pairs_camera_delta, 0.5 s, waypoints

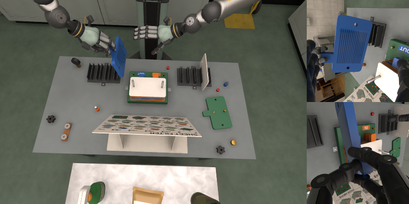R -201 -236 763, 55 25 79, 83 -19 -52, 8, tips 0 -3 140, 23 -6 142, 0 23 149, -23 -10 138. L -36 -283 808, -85 17 50, 53 33 78, 126, tips 0 76 145, 23 -74 147, 0 -74 147, -23 -74 147. Base. Camera 906, 3 -37 -93

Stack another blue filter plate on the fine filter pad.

R: position x=+70 y=-5 z=-15 rotation rx=+1.5 ry=+13.9 rz=-5.7 grip=-8 thumb thumb_x=+0 thumb_y=+18 thumb_z=-11 index index_x=+0 index_y=+1 index_z=+1 middle middle_x=+0 middle_y=-40 middle_z=-22 ring ring_x=+0 ring_y=+0 ring_z=+0 | L: position x=+1 y=+1 z=+1 rotation rx=+0.0 ry=-0.1 rz=+0.0 thumb thumb_x=+0 thumb_y=+0 thumb_z=+1 index index_x=+0 index_y=+0 index_z=+0 middle middle_x=+0 middle_y=+0 middle_z=+0 ring ring_x=+0 ring_y=+0 ring_z=+0 | base forward=+0 left=+0 turn_left=+0.0
